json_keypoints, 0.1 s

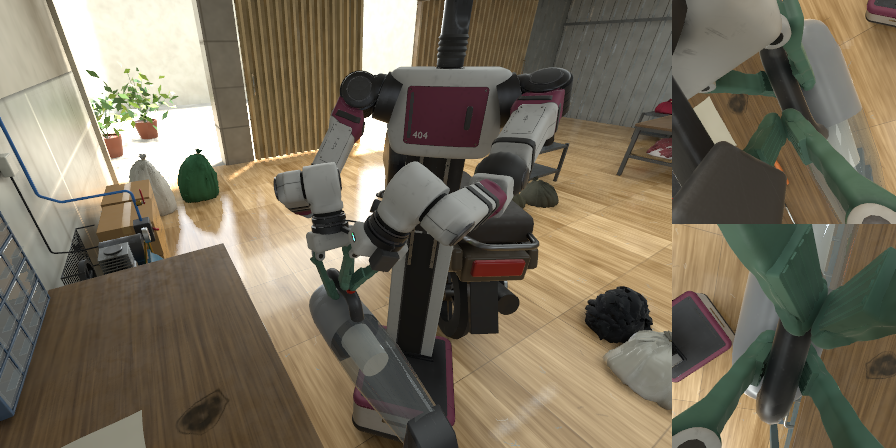R 483 -162 225, 25 21 -95, 68 -73 2, 12. L 513 -136 275, -6 -45 -89, -50 78 -37, 0. Camera 952 -35 639, -84 -24 -48, -27 96 -1
{"right": {"points": [452.7, -186.9, 338.5, 471.5, -150.2, 224.6, 493.5, -173.6, 225.3]}, "left": {"points": [520.5, -81.5, 381.6, 508.0, -128.2, 271.3, 518.1, -143.9, 278.6]}}

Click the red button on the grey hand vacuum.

{"right": {"points": [448.2, -188.9, 341.8, 474.2, -154.1, 229.5, 487.9, -168.7, 229.9]}, "left": {"points": [519.0, -81.4, 380.8, 506.7, -128.1, 270.5, 516.8, -143.7, 277.8]}}
